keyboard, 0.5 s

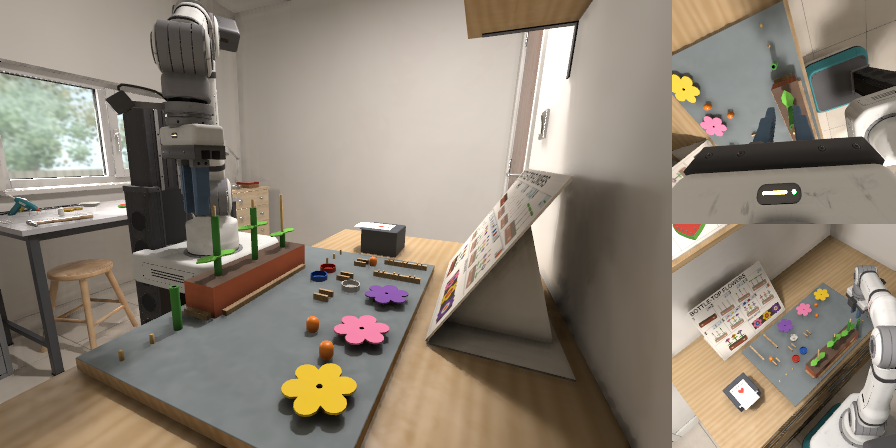R -219 78 482, 0 100 1, -77 0 64, 24. Camera 281, 0 21 98, 100 -2 0

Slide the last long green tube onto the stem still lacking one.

> a18 f66 s44
